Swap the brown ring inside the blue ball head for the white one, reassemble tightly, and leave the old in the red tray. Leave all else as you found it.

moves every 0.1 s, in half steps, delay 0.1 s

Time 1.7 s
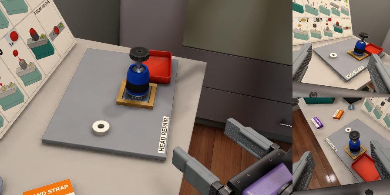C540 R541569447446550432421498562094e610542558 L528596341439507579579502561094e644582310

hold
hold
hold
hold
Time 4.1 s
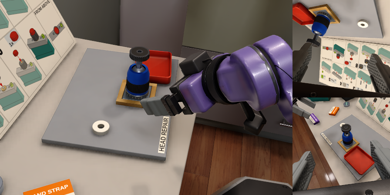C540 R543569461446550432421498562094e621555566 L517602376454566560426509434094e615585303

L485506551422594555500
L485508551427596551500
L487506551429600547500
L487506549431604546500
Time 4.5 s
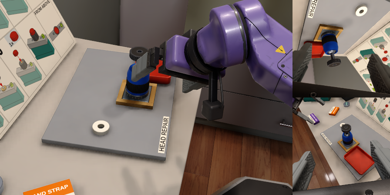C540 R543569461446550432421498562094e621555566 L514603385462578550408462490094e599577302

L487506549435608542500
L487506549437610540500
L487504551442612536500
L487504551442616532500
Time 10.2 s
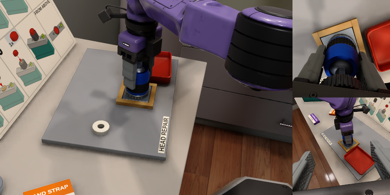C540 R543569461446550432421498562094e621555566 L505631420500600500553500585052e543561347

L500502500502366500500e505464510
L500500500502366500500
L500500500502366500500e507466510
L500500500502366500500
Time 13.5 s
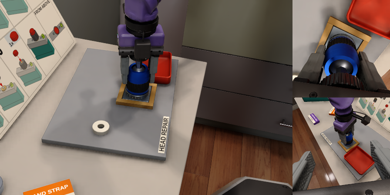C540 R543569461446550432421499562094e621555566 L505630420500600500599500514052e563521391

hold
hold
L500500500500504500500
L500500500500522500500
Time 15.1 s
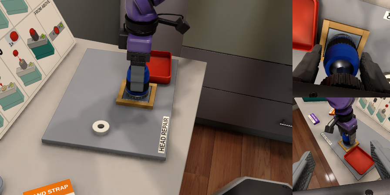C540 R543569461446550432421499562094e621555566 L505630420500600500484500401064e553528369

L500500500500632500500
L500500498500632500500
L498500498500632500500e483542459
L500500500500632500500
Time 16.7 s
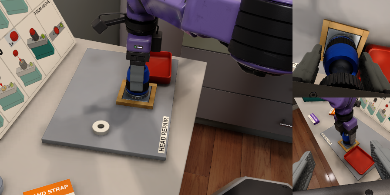C540 R543569461446550432421499562094e621555566 L505630420500600500517500599064e544555348

L500500500500632500500e497538488
L500500500500634500500
L500502500500630500500
L500500500500610500500
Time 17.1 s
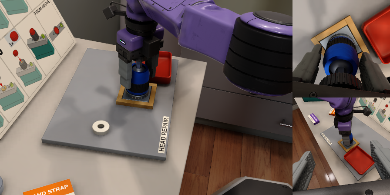C540 R543569461446550432421498562094e621555566 L505630420500600500582500557064e543562346

L500500500500586500500e498524496
L502500500500552500500
L500500500
L500500500500508500500
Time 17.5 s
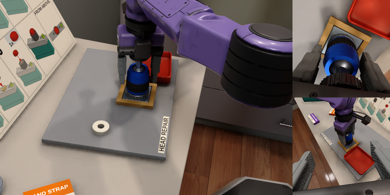C540 R543569461446550432421499562094e621555566 L505630420500600500599500514064e543566345

L500500500500502500460
L500500500500500500460
L500500500500500500460
L500500500500500500490
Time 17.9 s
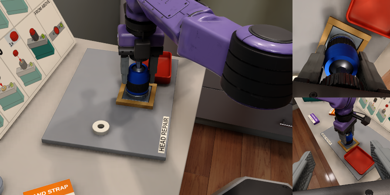C540 R543569461446550432421499562094e621555566 L505630420500600500599500512052e543566345

L500500500500496500490
L500500500500478500490
L500500500500452500500
L500500500500420500500
L500500500500392500500e502476504
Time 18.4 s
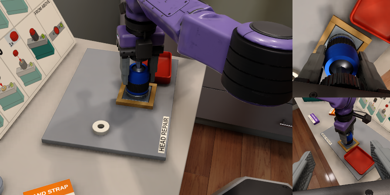C540 R543569461446550432421499562094e621555566 L505630420500600500596500528051e543565345

L500500500500376500500
L500500500500370500500
L500500500500368500500e503468508
L500500500500368500500
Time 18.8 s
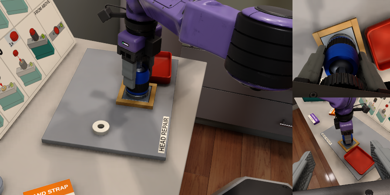C540 R543569461446550432421499562094e621555566 L505630420500600500554500584051e543560347

L500500500500366500500
L502500500500366500500e505464512
L502500500500366500500
L502500500500368500500
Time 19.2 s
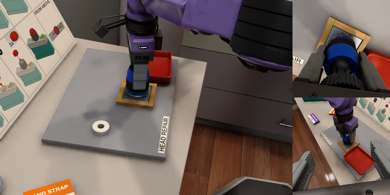C540 R543569461446550432421499562094e621555566 L505630420500600500478500597051e544554348

L500500500500368500500e507464516
L500500500500368500500
L500500500500368500500
L500500500500368500500e510460525
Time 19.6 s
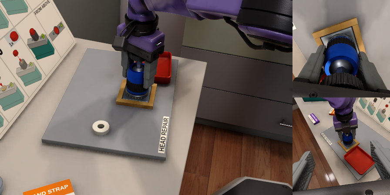C540 R543569461446550432421498562094e621555566 L505630420500600500415500553051e546548351

L500500500500368500500
L500500500500366500500e512462529
L500500500500366500500
L500500500500366500500
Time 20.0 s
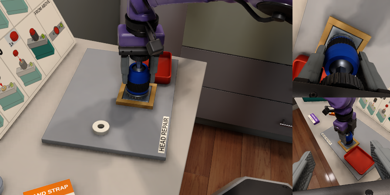C540 R543569461446550432421498562094e621555566 L505630420500600500403500478051e548540356

L500500500500368500500e515460539
L500500500500368500500
L500500500500368500500
L498500500500368500500e519464547
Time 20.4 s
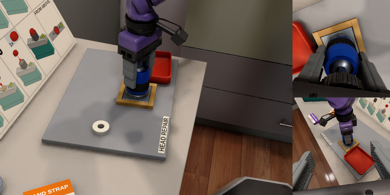C540 R543569461446550432421498562094e621555566 L505630420500600500447500415051e550533362

L498500500500368500500
L498500500500368500500
L498500500500368500500e523470554
L500500500500366500500
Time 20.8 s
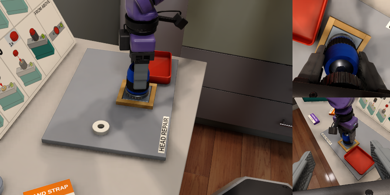C540 R543569461446550432421498562094e621555566 L505630420500600500523500403051e554527371

L500500500500366500500
L500500500500368500500e524480558
L500500500500368500500
L500500500500372500500
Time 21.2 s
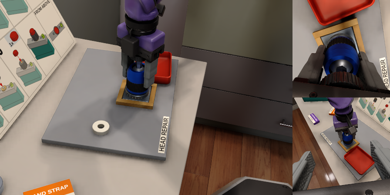C540 R543569461446550432421499562094e621555566 L505630420500600500585500448051e558522381

L500500500500390500500
L500500500500414500500
L500500500500448500500
hold
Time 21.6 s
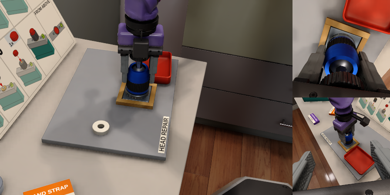C540 R543569461446550432421499562094e621555566 L505630420500600500600500507051e562521390

hold
hold
hold
L500500498500500500512
hold
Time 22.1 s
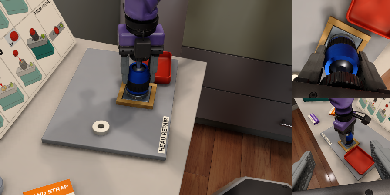C540 R543569461446550432421499562094e621555566 L505630420500600500599500514051e563521392

hold
hold
L500500500500512500500
L500500500500532500500e491502479
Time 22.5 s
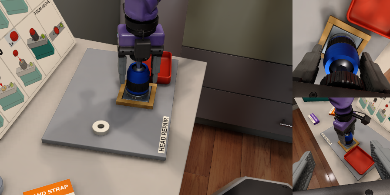C540 R543569461446550432421499562094e621555566 L505630420500600500599500513063e563521392

L500500500500564500500
L500500500500594500500
L500500500500618500500
L500500500500628500500e474516438
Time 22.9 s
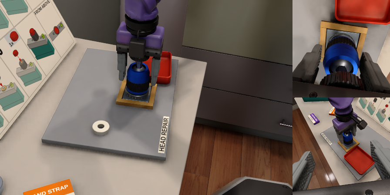C540 R543569461446550432421499562094e621555566 L505630420500600500597500474063e561521387

L500500500500632500500
L500500500500632500500
L500500500500632500500
L500500500500632500500e474530440
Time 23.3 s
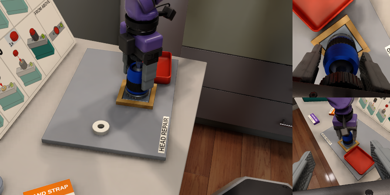C540 R543569461446550432421499562094e621555566 L505630420500600500550500413063e557524377

L500500500500632500500
L498500498500632500500
L498500498500632500500e477538448
L500500500500632500500
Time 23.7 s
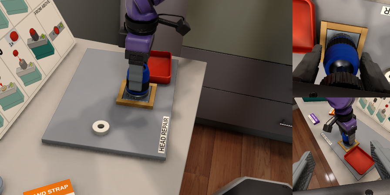C540 R543569461446550432421499562094e621555566 L505630420500600500474500403063e552529367

L500500500500632500500
L500500500500632500500e483544459
L500500500500632500500
L500500500500632500500e484546463
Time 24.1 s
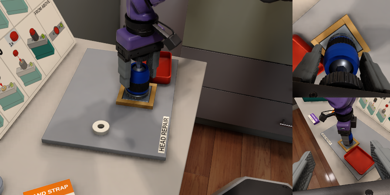C540 R543569461446550432421499562094e621555566 L505630420500600500413500450063e549536360

L500500500500632500500
L500500500500632500500e486544469
L500500500500632500500
L500500500500632500500
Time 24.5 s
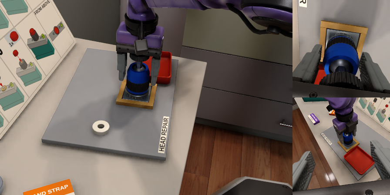C540 R543569461446550432421499562094e621555566 L505630420500600500404500526063e547544354

L500500500500632500500e491542477
L500500500500632502500
L500500498500632500500
L500500500500632500500e495538484
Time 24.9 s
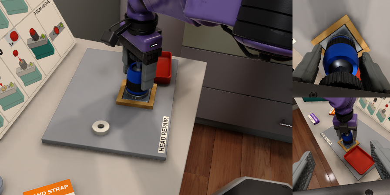C540 R543569461446550432421499562094e621555566 L505630420500600500451500587063e545551350

L500500500500632500500
L500500500500632500500
L500500500500632500500e495538488
L500500500500632500500
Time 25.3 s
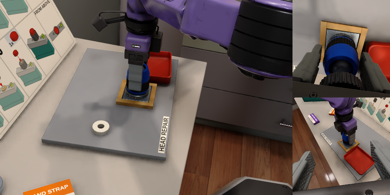C540 R543569461446550432421499562094e621555566 L505630420500600500526500596063e544557348

L500500500500632500500
L500500500500632500500e496536494
L500500500500622500500
L500500500500600500500
